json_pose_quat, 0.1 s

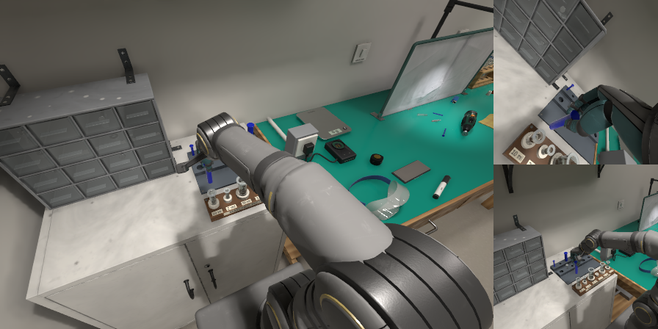R 432 51 170, 5 -1 -100, 100 -2 5, 8, tips 13 29 104, 20 49 105, 5 50 105. Base. Head -24 46. Camera 12 126 602, 63 -28 -72, -41 -91 0
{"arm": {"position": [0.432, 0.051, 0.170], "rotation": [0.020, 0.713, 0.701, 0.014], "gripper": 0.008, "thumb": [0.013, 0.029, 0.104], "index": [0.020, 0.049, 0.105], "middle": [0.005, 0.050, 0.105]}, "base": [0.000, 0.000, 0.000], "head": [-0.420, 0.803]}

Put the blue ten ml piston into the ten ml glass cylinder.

{"arm": {"position": [0.413, 0.055, 0.160], "gripper": 0.000, "thumb": [0.014, 0.037, 0.102], "index": [0.019, 0.044, 0.104], "middle": [0.005, 0.047, 0.103]}}
